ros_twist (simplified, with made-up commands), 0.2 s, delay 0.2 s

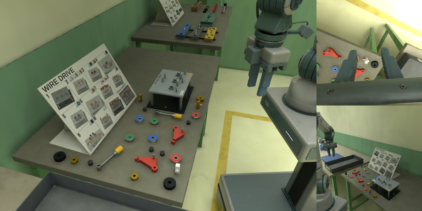R 374 205 340, 0 0 -100, -17 98 0, 38. Base. Camera 654 746 677, -2 -81 -58, -100 4 -1

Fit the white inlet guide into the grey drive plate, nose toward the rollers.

twist: {linear: {x: 0.195, y: 0.005, z: -0.173}, angular: {x: 0.03, y: -0.02, z: 0.92}}
gripper: {position: 0.028}
cmd_vel: {linear: {x: 0.000, y: 0.000}, angular: {z: 0.00}}
